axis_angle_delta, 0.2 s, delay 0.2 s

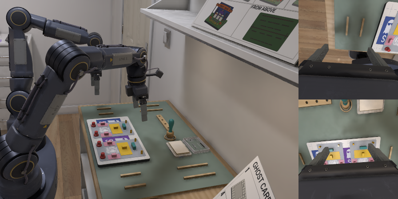R 500 -34 146, 14 0 -99, -1 -100 0, 110. L 372 285 130, 0 0 -100, 0 -100 0, 110. Base. Camera 185 -1009 626, 31 87 -39, 95 -31 7

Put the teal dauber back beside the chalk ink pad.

done
